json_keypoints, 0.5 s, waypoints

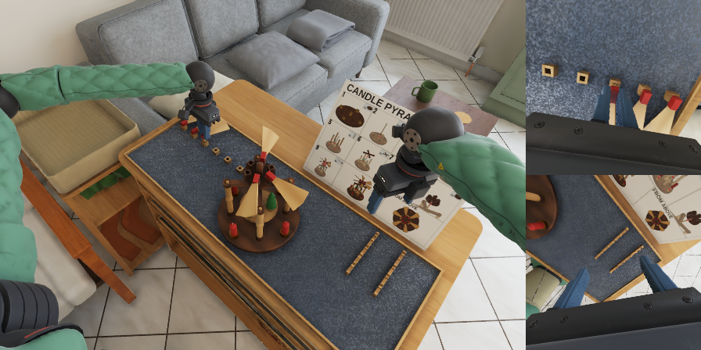R 717 -142 988, 0 0 -100, 84 -55 0, 80. L 712 453 817, -7 0 -100, 5 100 0, 11. Camera 245 -160 1566, 48 38 -79, 63 -77 2
{"right": {"points": [716.7, -142.1, 1107.5, 675.2, -114.7, 987.4, 758.7, -169.6, 987.6]}, "left": {"points": [721.2, 452.4, 936.5, 713.1, 467.9, 816.8, 711.5, 437.3, 816.9]}}

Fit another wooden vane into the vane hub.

{"right": {"points": [716.3, -142.8, 1107.7, 674.9, -115.2, 987.6, 758.3, -170.2, 987.8]}, "left": {"points": [685.7, 355.8, 1034.1, 674.8, 367.6, 914.8, 684.3, 350.1, 913.8]}}
